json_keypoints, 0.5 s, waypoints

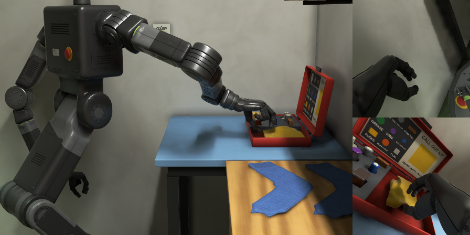R 436 -471 849, 32 -31 -89, 65 -61 45, 28, tips 15 26 125, 24 68 125, 6 68 125, -10 40 66, -22 40 59. L 71 254 488, 28 5 -96, -95 -16 -28, 16, tips 15 -31 124, 23 -62 125, 7 -63 125, -10 -40 66, -21 -39 59. Base. Camera -880 -1613 1274, 61 76 -22, 78 -63 -2
{"right": {"points": [396.7, -433.1, 956.1, 420.0, -456.1, 838.2, 451.1, -485.4, 859.7], "thumb": [15.3, 25.5, 124.8], "index": [23.6, 68.5, 125.5], "middle": [6.4, 68.3, 125.1], "ring": [-10.2, 40.4, 65.8], "little": [-22.0, 39.8, 58.6]}, "left": {"points": [37.8, 247.8, 602.8, 53.8, 250.7, 482.5, 88.1, 256.7, 492.7], "thumb": [14.9, -31.3, 124.1], "index": [23.4, -62.3, 125.4], "middle": [6.5, -62.8, 125.4], "ring": [-9.7, -40.1, 65.7], "little": [-21.1, -39.0, 59.5]}, "base": [0.0, 0.0, 0.000]}

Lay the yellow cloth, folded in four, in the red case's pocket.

{"right": {"points": [443.6, -477.1, 954.3, 431.2, -466.1, 831.2, 477.4, -509.6, 839.3], "thumb": [15.3, 17.6, 124.2], "index": [23.6, 76.5, 125.5], "middle": [6.4, 76.4, 125.2], "ring": [-10.2, 40.2, 66.1], "little": [-21.8, 39.9, 58.7]}, "left": {"points": [37.9, 248.0, 602.8, 53.7, 250.8, 482.4, 88.4, 256.8, 492.7], "thumb": [15.4, -31.2, 124.9], "index": [23.4, -62.4, 124.6], "middle": [6.5, -63.4, 125.8], "ring": [-9.8, -40.1, 65.5], "little": [-21.6, -38.9, 59.5]}}
